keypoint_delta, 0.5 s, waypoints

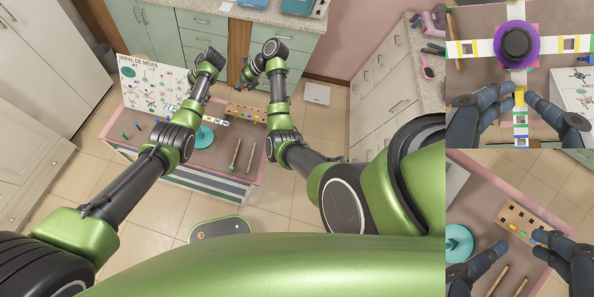R 101 661 636, -9 95 29, 93 -2 37, 29, tips 0 -23 145, 12 23 146, -12 23 146. L -106 682 575, -2 99 -11, -90 3 44, 10, tips 0 14 146, 12 -14 147, -12 -13 147. Base. Camera 934, 0 90 44, 100 0 0

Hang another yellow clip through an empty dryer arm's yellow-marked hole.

R507550493516491532474477541t500510497i500492499m500492499 L442467511515503520539496513t500507500i500495500m500493500 B500500500
